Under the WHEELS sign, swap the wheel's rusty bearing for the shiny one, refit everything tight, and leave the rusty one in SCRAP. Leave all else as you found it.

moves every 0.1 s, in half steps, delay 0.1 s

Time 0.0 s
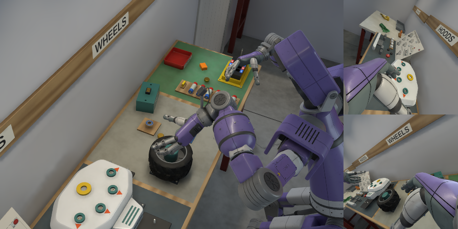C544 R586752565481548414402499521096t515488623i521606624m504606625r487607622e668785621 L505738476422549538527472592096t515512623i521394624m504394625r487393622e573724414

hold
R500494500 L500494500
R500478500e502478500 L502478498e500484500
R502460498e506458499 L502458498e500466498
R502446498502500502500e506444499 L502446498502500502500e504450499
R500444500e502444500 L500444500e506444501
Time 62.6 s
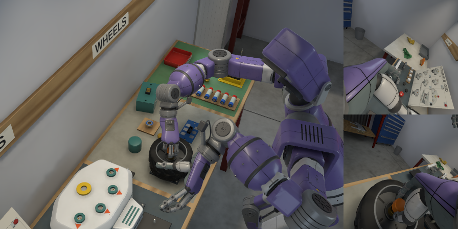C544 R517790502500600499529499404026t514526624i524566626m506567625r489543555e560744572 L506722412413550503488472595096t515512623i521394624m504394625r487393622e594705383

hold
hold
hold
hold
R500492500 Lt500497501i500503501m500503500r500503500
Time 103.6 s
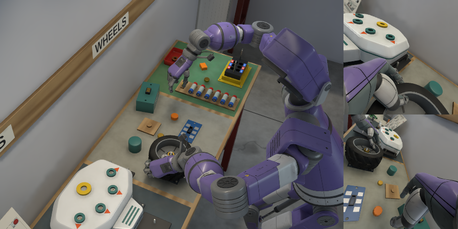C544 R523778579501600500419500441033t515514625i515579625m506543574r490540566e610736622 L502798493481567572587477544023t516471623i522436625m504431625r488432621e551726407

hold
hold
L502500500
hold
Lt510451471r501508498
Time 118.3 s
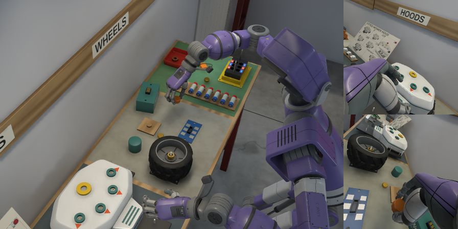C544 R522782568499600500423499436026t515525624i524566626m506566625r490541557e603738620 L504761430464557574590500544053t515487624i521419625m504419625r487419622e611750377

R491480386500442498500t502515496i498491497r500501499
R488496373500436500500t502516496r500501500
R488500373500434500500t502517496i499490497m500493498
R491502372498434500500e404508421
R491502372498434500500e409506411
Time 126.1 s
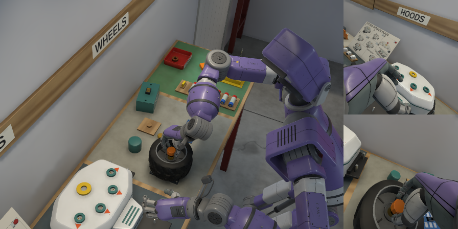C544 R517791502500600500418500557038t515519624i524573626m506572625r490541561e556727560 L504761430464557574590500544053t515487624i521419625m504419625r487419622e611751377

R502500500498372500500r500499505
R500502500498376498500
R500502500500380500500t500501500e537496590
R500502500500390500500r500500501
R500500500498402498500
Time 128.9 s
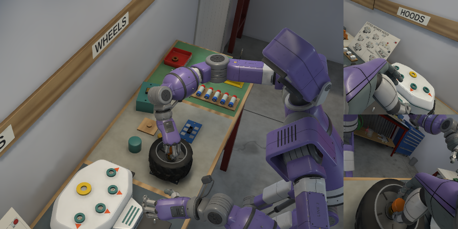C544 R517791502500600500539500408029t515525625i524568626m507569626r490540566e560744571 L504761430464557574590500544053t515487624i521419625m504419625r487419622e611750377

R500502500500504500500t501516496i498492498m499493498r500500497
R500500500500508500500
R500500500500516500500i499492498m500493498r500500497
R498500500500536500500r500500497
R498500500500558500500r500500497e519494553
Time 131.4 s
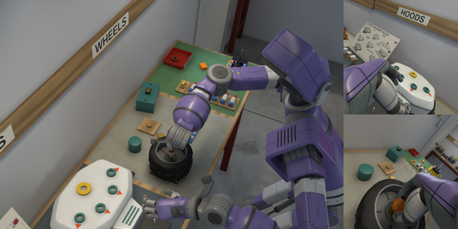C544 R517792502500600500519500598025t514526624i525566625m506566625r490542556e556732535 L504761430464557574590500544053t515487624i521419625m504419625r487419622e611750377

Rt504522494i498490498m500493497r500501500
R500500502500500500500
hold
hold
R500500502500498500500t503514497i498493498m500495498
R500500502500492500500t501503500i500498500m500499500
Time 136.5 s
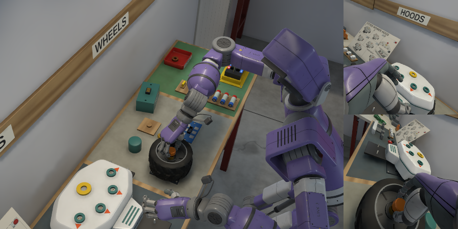C544 R517792502500600500416500446026t515526624i524567625m506567625r490540558e566735586 L504761430464557574590500544053t515487624i521419625m504419625r487419622e611750377

R498500502500620500500
R498500502500624502500r500501499
R498500502500622502500e467514397
R500500502502624500500e472486389
R500500502502622498500t502518495i499491498r500501499e478462388
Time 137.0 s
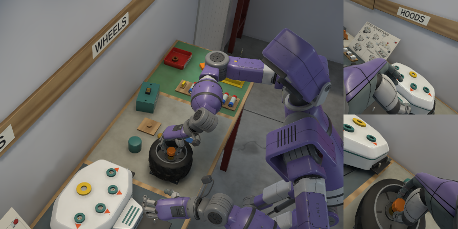C544 R517792502500600499417501555026t515526624i524566625m506566625r490542557e557738562 L504761430464557574590500544053t515487624i521419625m504419625r487419622e611750377

R500500502502622500500e488478393
R499500504502624500500e497496403
R499500504500622500500e502486409
R500500502500616500500e505474414
R500498502500578500500
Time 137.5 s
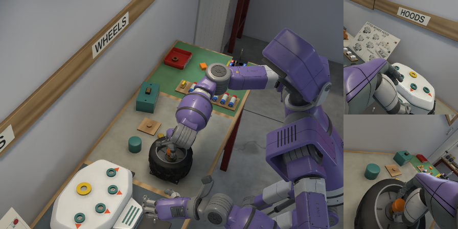C544 R517792502500600500508500600026t514525624i524566625m506566624r490543556e556732537 L504761430464557574590500544053t515487624i521419625m504419625r487419622e611750377

R500498502500534500500
Rt502516496i499493498m500494498
Rt503518496i498492498m500493498
Rt502515496i499493498m500494498
Rt501506499i499497499m500498499
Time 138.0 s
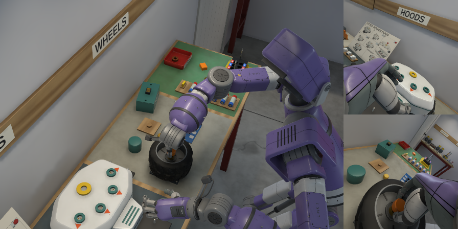C544 R517792502500600500524500597026t514525624i524566625m506566625r490543556e556732534 L504761430464557574590500544053t515487624i521419625m504419625r487419622e611750377

R500500502500494500500t500499500i500501500m500501500
R500500502500478500500t500499500
R500500502500456500500t500499500i500502500m500502500
R500502500500428500500t500499500i500503500m500503500e495496550
R500502500500402500500t499498500i500504500m500503500e495502568
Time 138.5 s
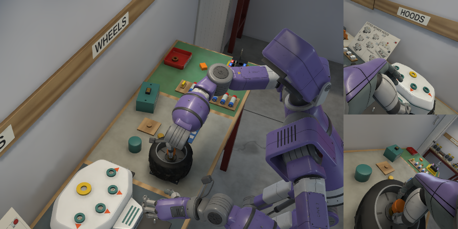C544 R517792503500600500495500600032t515522624i524568625m506569625r490543556e556731540 L504761430464557574590500544053t515487624i521419625m504419625r487419622e611750377

R500500500500390500500t499498499e497508582
R500498500500390500500i500501500e503484585
R500500498500388500500i500501500m500501500
R500498498500390500500t500501500i500501500m500501500r500499503
R502502500500390498500t501501501m500501500r500499505
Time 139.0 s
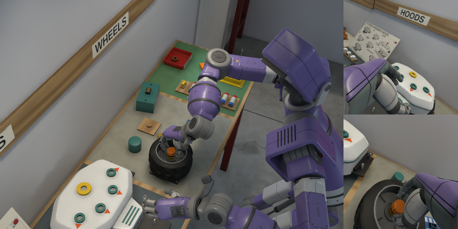C544 R517792502500600500414499551037t514520624i524572625m506571625r490543557e557728561 L504761430464557574590500544053t515487624i521419625m504419625r487419622e611750377

R502500502498386500500i500501500m500501500r500499505
R500500500498388500500r500499505e532492593
R500500500500388500500m500501500r500499505
R500500500500396500500r500499504
R500502500498406498500e523494543
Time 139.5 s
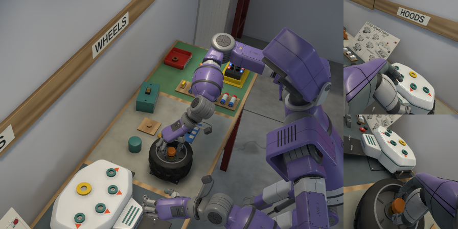C544 R517792502499600501410500457037t515521625i524573625m506573625r490541565e564727583 L504761430464557574590500544053t515487624i521419625m504419625r487419622e611750377

R498502500498412498500
R496500499498418498500
R496500501498424500500
R496498499498424500500e495552495
R498500498500416500500e490584483
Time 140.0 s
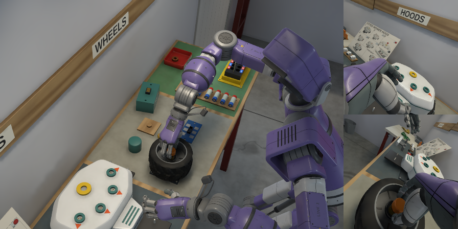C544 R517792502500600500460500408037t515521625i524573625m506573625r490540566e565730586 L504761430464557574590500544053t515487624i521419625m504419625r487419622e611750377

R500500498500408500500
R500502500500402500500
R500498500500396500500
R502500498500428500500
R500500498500468502500
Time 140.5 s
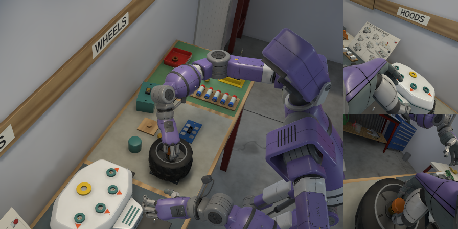C544 R517792502501600499537499407037t515521625i524573625m506573625r490540566e560743571 L504761430464557574590500544053t515487624i521419625m504419625r487419622e611750377

hold
hold
hold
hold
Rt500506500i500495500m500495500
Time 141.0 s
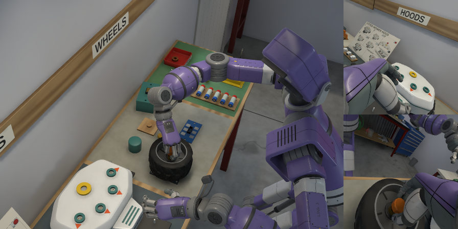C544 R517792502500600500540500408037t515521625i524573625m506573625r490540566e559743571 L504761430464557574590500544053t515487624i521419625m504419625r487419622e611750377

R502500500502502498500
Rt500505500i500495500m500495500
R500500500500502500500t500500499i500495500m500495500
Rt501502499i499500500m501500500
R500500500500504500500t501510498i499497499m500497499r500500499
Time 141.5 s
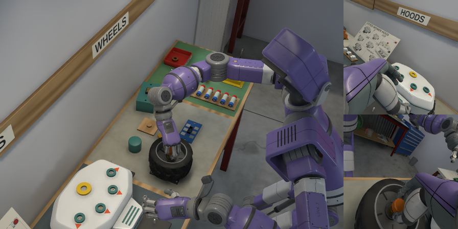C544 R517792502500600500538500408029t515523624i524567626m506568626r490540566e559742571 L504761430464557574590500544053t515487624i521419625m504419625r487419622e611750377

R500500502500508500500t502518496i499494498m500494497r500500497
R500500500500516500500t502522494i499491497m499491496
R500500500500536500500r500500497
R500500500500558500500i498490498r500500497
R500500500500578502500i498491498e524476562
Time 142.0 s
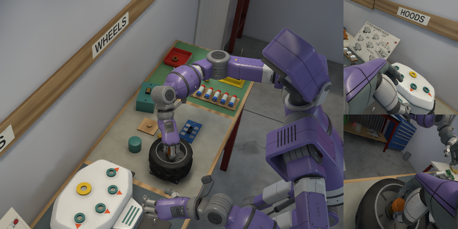C544 R517792502500600501514501401026t514526624i524567625m506567624r490540562e562742577 L504761430464557574590500544053t515487624i521419625m504419625r487419622e611750377

R500500500500588502500r500500497e523452557
R500500500500590500500
R500500500498586500500r500501497
R500500500498582500500e508474515
R500500500498582500500e502516502
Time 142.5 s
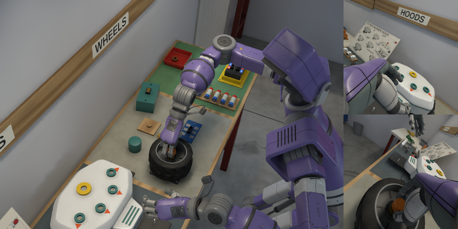C544 R517792502500600501443500418026t514527624i524567625m505567625r490541557e566731587 L504761430464557574590500544053t515487624i521419625m504419625r487419622e611750377

R500500500500592500500i499490497r500501499
R498500500500602500500
R498500500500612500500
R498500502500620500500r499501499
R498500502502622502500
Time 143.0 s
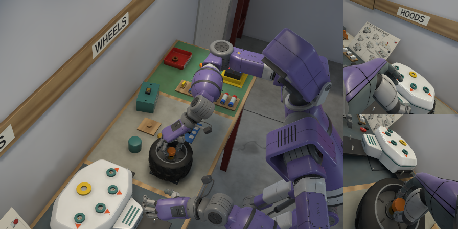C544 R517792502501600500400501494025t514527624i525567625m506567624r490542556e561737577 L504761430464557574590500544053t515487624i521419625m504419625r487419622e611750377

R498500502502622500500e467514395
R498502500502622500500e472486389
R498500502502624500500e479462386
R498500502502626500500e488480392
R499500504502624500500e497496403
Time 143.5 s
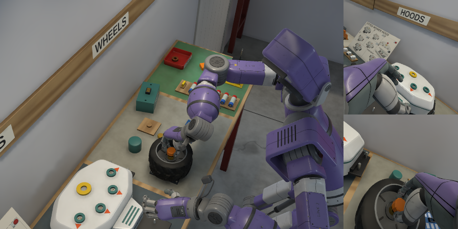C544 R517792502500600500446500584025t513526624i524566625m505567624r489543556e555735551 L504761430464557574590500544053t515487624i521419625m504419625r487419622e611750377

R499500504500626498500e502486405
R499500504500618500500e505476414
R500500502500582500500e508480442
R500498502500536500500
Rt505520495m500492498
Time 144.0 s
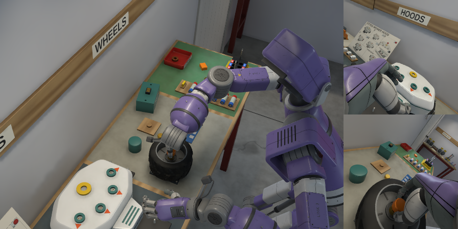C544 R517792502499600500523500597025t513526624i524566625m505567624r489543556e556732534 L504761430464557574590500544053t515487624i521419625m504419625r487419622e611750377

hold
R500500500500500500500
hold
hold
hold
R500500500500500500500
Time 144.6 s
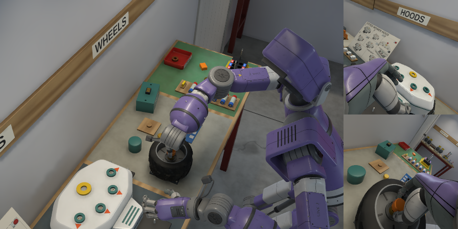C544 R517792502499600501523500597025t514526624i524566625m505566625r489543556e556732534 L504761430464557574590500544053t515487624i521419625m504419625r487419622e611750377

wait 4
R500500502500498498500t502510498i499495499m500496499
R499500504500494498500t500499500i500499500m500499500
R499500504500476498500i500501500m500501500e497504520
R500502502500454500500t500499500i500502500m500502500
R500502502500418500500t500499500i500503500m500503500e494498558
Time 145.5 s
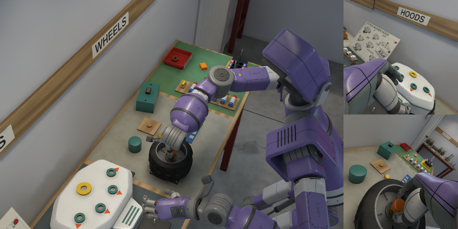C544 R517792502500600501512499599029t515523625i525567625m505567625r489543556e556732537 L504761430464557574590500544053t515487624i521419625m504419625r487419622e611750377

R500500500500392500500t499499500i500503500m500503500e496500578
R502500500498378498500t499498499i500503500m500503500e499506597
R500500500498376498500
R500498500500374500500e512494607
R500500498500374500500m500501500r500498504
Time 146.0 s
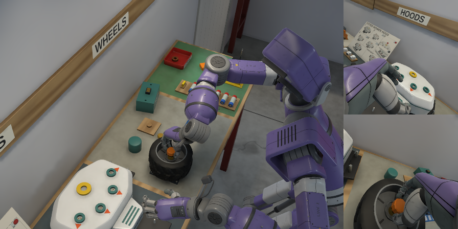C544 R517792502500600500424500565036t514520624i525572625m505571625r489543556e556731560 L504761430464557574590500544053t515487624i521419625m504419625r487419622e611750377

R502502498500374500500t501500500i499501500m501501500r500499505e528490609
R500500500498374500500r501499505
R500500500498380498500r501499506e537490590
R500500500498386498500
R500500500498398498500r500499504
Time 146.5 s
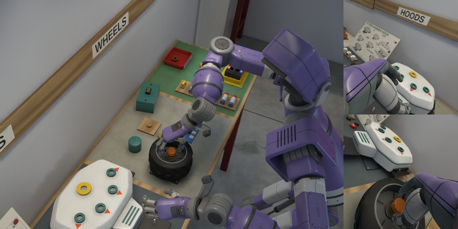C544 R517792502500600501407501463037t515520624i524573625m506572625r490541563e564729583 L504761430464557574590500544053t515487624i521419625m504419625r487419622e611750377

R498500500498410500500
R496498499498418500500
R498500500498420500500
R498500500498420500500e493550489
R498500498500418500500e489576474
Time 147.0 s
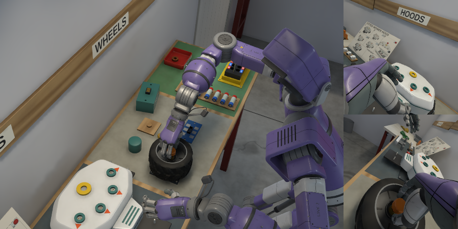C544 R517792502500600501459500409037t515520624i524573625m506573625r490540566e565734586 L504761430464557574590500544053t515487624i521419625m504419625r487419622e611750377

R498500498500410500500e482586449
R500502500502394498500
R502500500500402500500
R502500498498442500500
hold
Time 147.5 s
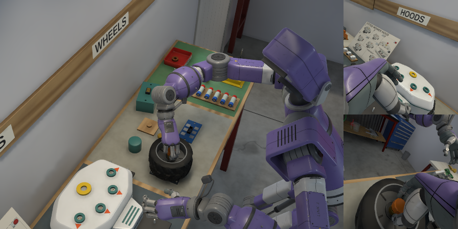C544 R517792502500600500536500407037t515520624i524573625m506573625r490540566e560746571 L504761430464557574590500544053t515487624i521419625m504419625r487419622e611750377

hold
hold
hold
R498500498t500501500i500499500m500498500
R498500500502502502500t500504500i500496500m500495500
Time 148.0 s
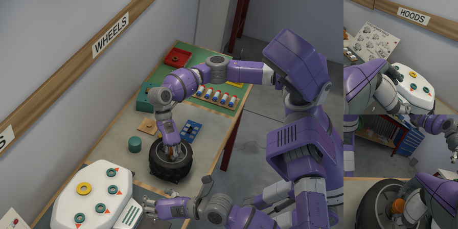C544 R517792502500600500539500408037t515520624i524573625m506572625r490540566e560745570 L504761430464557574590500544053t515487624i521419625m504419625r487419622e611750377

Rm500495500
R500500500502502500500t500504500i500496500m500495500
R500500500500502500500t500503500i500496500m500499500
R500500500500504500500t500498500i500496500
R500500500500508500500t500502500i500499500m500498499
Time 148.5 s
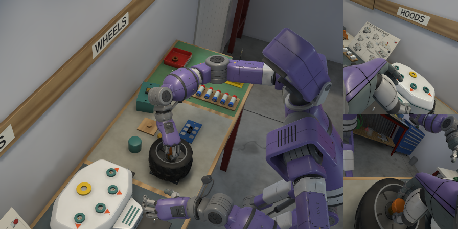C544 R517792502500600501538501407029t515523624i524568625m506568626r490540566e560745571 L504761430464557574590500544053t515487624i521419625m504419625r487419622e611750377

R500500500500516500500t501510498i499496499m500494498r500500498
R500500502500536500500t501515497i499495499m500492498r500500497
R500500502500558500500t501512498m500495499r500500497
R500500502500578500500t502513497i499494498m500494498r500500497e524488564
R500500502500590500500r500500497
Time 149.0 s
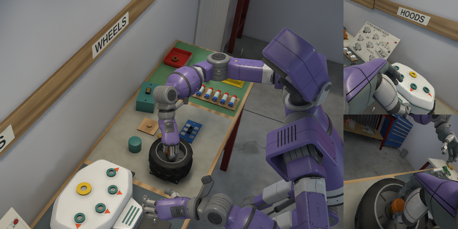C544 R517792502500600501507501400027t514525624i524567626m507567625r490540563e563745580 L504761430464557574590500544053t515487624i521419625m504419625r487419622e611750377

R500500500498594502500t502514497i499493498m499492497r500500497
R502500500498594502500t502515496i499492498r500500497
R502500500500592500500t502518495i499491498m499491497r500501497e508488515
R500500500500594500500t503518495
R500500500500600500500r500501498
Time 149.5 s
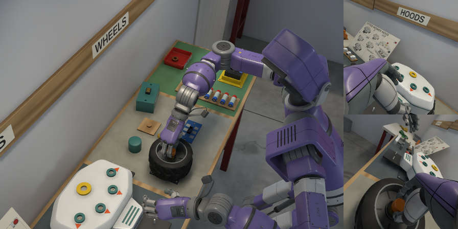C544 R517792502500600501439501421026t514526624i524567625m506567625r490540558e566740587 L504761430464557574590500544053t515487624i521419625m504419625r487419622e611750377

R500500500500606502500r500501498
R500500500500614500500
R500500500500622500500e463510410
R498500500502626500500i498491497r500501500
R500500500502624500500e466484389
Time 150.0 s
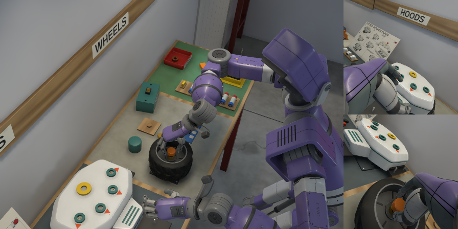C544 R517792502500600499401500515026t515526624i524567625m505566625r490542556e559744570 L504761430464557574590500544053t515487624i521419625m504419625r487419622e611750377

R500502500502624500500e470448387
R500500500502626500500e480452388
R500500500502624500500e492478394
R500500500502626498500e499476397
R500500502502624498500e505466404
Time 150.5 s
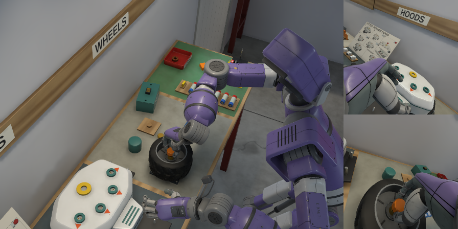C544 R517792502499600499466500594026t514525624i524566625m505566625r490543556e555735544 L504761430464557574590500544053t515487624i521419625m504419625r487419622e611750377

R500498500502602498500e508472422
R500498500500558500500
R500498500500520500500
hold
hold
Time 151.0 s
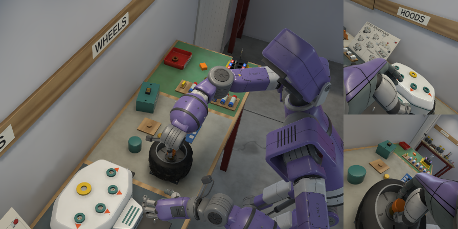C544 R517792502499600500523500597026t513525624i524566625m505566625r490543556e556732534 L504761430464557574590500544053t515487624i521419625m504419625r487419622e611750377

R500500500500498498500t503510498i499495499m500495498
R500500502500494498500t500501500i500499500m500499500
R500500502500476498500t500499500i500501500m500501500
R500500500500454498500t500499500i500502500m500502500e496498528
R500500500500420498500t500499500i500502500m500502500e495502554
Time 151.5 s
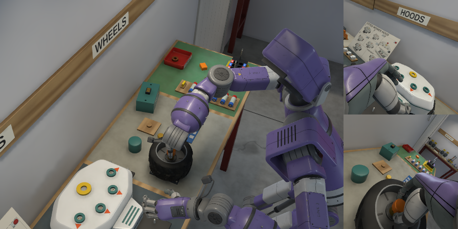C544 R517792502499600501512499599029t513523624i524567625m505567625r490543556e556731535 L504761430464557574590500544053t515487624i521419625m504419625r487419622e611750377

R502502500500390498500t500498500i500503500m500502500e494508578
R502500500500378498500t500498500m500503500e498504593
R502498500500376498500m500502500
R500496498500376500500e512490605
R502500498500376498500i500501500m500502500r500499504
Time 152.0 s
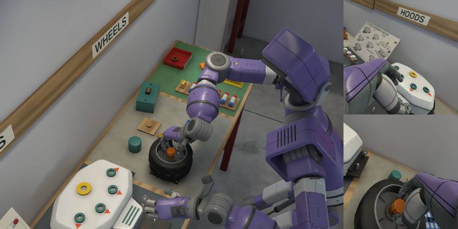C544 R517792502500600501425499566035t514521624i524570625m505571625r490543556e556731555 L504761430464557574590500544053t515487624i521419625m504419625r487419622e611750377

R502502500500372498500t501500500i500502500m501502500r500499505e528490609
R500502500500376498500r500499505
R500500500500380500500t501500500r500499505e535490585
R500500500498388498500r500499505
R500500500498400498500
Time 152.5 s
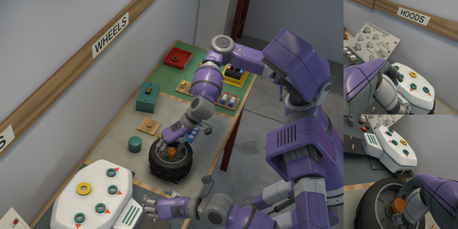C544 R517792502500600502411501454037t515521624i524572625m506573625r490541564e564728583 L504761430464557574590500544053t515487624i521419625m504419625r487419622e611750377

R498502500498414498500
R498498500498420498500
R498498500498422498500
R498500498498420500500e495550493
R498502498500418500500e491578479
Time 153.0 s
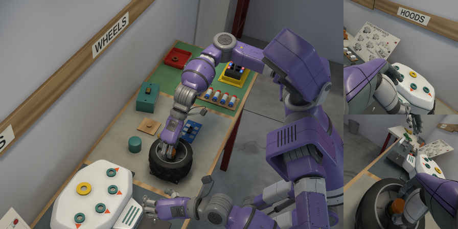C544 R517792502500600501464501407037t515521624i524572625m506573625r490541566e565733585 L504761430464557574590500544053t515487624i521419625m504419625r487419622e611750377

R498502500500412500500e484586455
R500500502500396500500
R502502500500400498500
R501498496500436500500
R500500498
